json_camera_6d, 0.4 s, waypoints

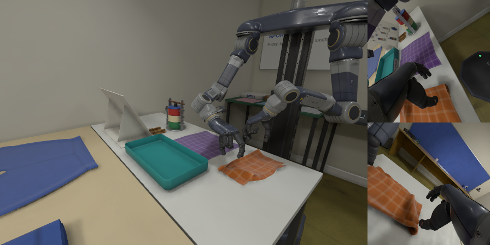R 182 116 642, 14 99 4, 59 -6 -81, 61, tips 15 8 125, 24 83 125, 7 83 126, -10 41 66, -21 39 59. L 337 71 774, 11 97 23, 74 8 -67, 58, tips 15 -10 124, 24 -83 125, 6 -83 126, -10 -41 66, -21 -40 59. Base. Camera 399, 0 -95 -32
{"right": {"position": [0.182, 0.116, 0.642], "rotation": [0.797, -0.137, 0.588, 0.586, -0.055, -0.808], "gripper": 0.061, "thumb": [0.015, 0.008, 0.125], "index": [0.024, 0.083, 0.125], "middle": [0.007, 0.083, 0.126], "ring": [-0.010, 0.041, 0.066], "little": [-0.021, 0.039, 0.059]}, "left": {"position": [0.337, 0.071, 0.774], "rotation": [0.668, -0.243, 0.704, 0.737, 0.080, -0.672], "gripper": 0.058, "thumb": [0.015, -0.010, 0.124], "index": [0.024, -0.083, 0.125], "middle": [0.006, -0.083, 0.126], "ring": [-0.010, -0.041, 0.066], "little": [-0.021, -0.040, 0.059]}, "base": [0.000, 0.000, 0.000]}

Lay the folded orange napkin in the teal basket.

{"right": {"position": [0.203, 0.116, 0.657], "rotation": [0.967, -0.151, 0.204, 0.219, 0.092, -0.971], "gripper": 0.059, "thumb": [0.015, 0.010, 0.125], "index": [0.024, 0.084, 0.125], "middle": [0.006, 0.084, 0.126], "ring": [-0.010, 0.040, 0.065], "little": [-0.021, 0.039, 0.059]}, "left": {"position": [0.332, 0.087, 0.744], "rotation": [0.300, -0.384, 0.874, 0.951, 0.043, -0.307], "gripper": 0.059, "thumb": [0.015, -0.010, 0.124], "index": [0.025, -0.083, 0.126], "middle": [0.006, -0.083, 0.126], "ring": [-0.010, -0.041, 0.065], "little": [-0.021, -0.040, 0.059]}, "base": [0.000, 0.000, 0.000]}
